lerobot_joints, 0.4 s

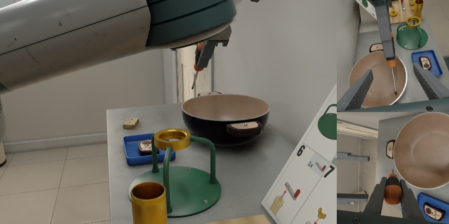R joints 106 24 -92 91 124 -56 65, 623 86 231, 0 68 -73, -6 -73 -68, 29. L joints 108 49 -90 93 -48 73 -46, 618 161 257, 0 -67 -75, -100 -1 0, 92. Torso joints 619. Base. Camera 378 -755 383, 17 93 -32, 98 -19 -4
{"right_j1.pos": 106.4, "right_j2.pos": 24.3, "right_j3.pos": -91.8, "right_j4.pos": 90.9, "right_j5.pos": 123.7, "right_j6.pos": -55.5, "right_j7.pos": 65.0, "right_grip.pos": 22, "left_j1.pos": 108.3, "left_j2.pos": 49.1, "left_j3.pos": -90.1, "left_j4.pos": 93.0, "left_j5.pos": -48.1, "left_j6.pos": 72.6, "left_j7.pos": -45.6, "left_grip.pos": 72, "t1.pos": 619.4, "forward.pos": 0.0, "left.pos": 0.0, "turn_left.pos": 0.0}

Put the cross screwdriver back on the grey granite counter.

{"right_j1.pos": 105.1, "right_j2.pos": 24.8, "right_j3.pos": -90.7, "right_j4.pos": 91.9, "right_j5.pos": 123.0, "right_j6.pos": -54.3, "right_j7.pos": 62.2, "right_grip.pos": 0, "left_j1.pos": 108.3, "left_j2.pos": 49.0, "left_j3.pos": -90.1, "left_j4.pos": 92.9, "left_j5.pos": -48.1, "left_j6.pos": 72.8, "left_j7.pos": -45.6, "left_grip.pos": 72, "t1.pos": 619.4, "forward.pos": 0.0, "left.pos": 0.0, "turn_left.pos": 0.0}
